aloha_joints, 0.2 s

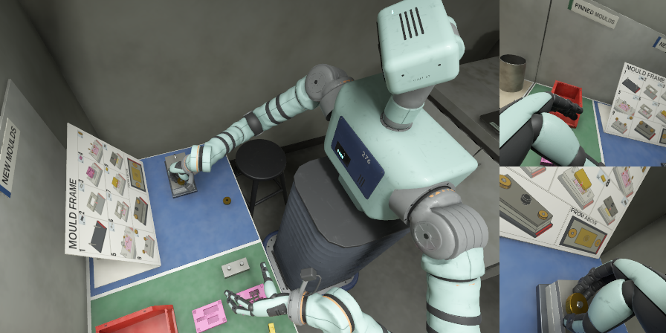R joints 35 29 -25 99 50 -130 121, 527 -257 864, 0 -1 -100, 69 -72 0, 25, tips 12 20 104, 20 57 105, 5 58 106. L joints 13 54 -9 136 64 -61 113, 439 165 1029, 21 -87 -44, -94 -30 15, 81, tips 13 10 103, 18 -89 104, 3 -89 105. Torso joints 266. Base. Camera 512 307 1682, -23 -54 -81, -94 34 4
[0.230, 0.939, -0.156, 2.369, 1.120, -1.073, 1.968, 1.00, 0.013, 0.010, 0.103, 0.018, -0.089, 0.104, 0.003, -0.089, 0.105, 0.618, 0.511, -0.443, 1.730, 0.871, -2.274, 2.115, 0.31, 0.012, 0.020, 0.104, 0.020, 0.057, 0.105, 0.005, 0.058, 0.106, 0.266, 0.000, 0.000, 0.000]

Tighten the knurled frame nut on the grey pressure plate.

[0.230, 0.939, -0.155, 2.370, 1.119, -1.073, 1.969, 1.00, 0.013, 0.010, 0.103, 0.018, -0.089, 0.104, 0.003, -0.089, 0.105, 0.587, 0.751, -0.533, 1.836, 0.897, -1.780, 1.603, 0.40, 0.012, 0.015, 0.104, 0.020, 0.062, 0.105, 0.005, 0.063, 0.106, 0.266, 0.000, 0.000, 0.000]
